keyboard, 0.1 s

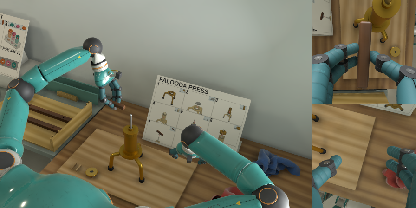R 154 945 970, 6 86 51, 99 0 -11, 70, tips 0 -44 146, 12 43 147, -12 43 147. L -129 880 1194, 31 94 -16, -48 1 -88, 12, tips 0 15 144, 12 -14 146, -12 -14 146. Base. Camera 1160, 2 59 80, 100 -4 0

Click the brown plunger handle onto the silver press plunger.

L> d4 r14 s17 x12
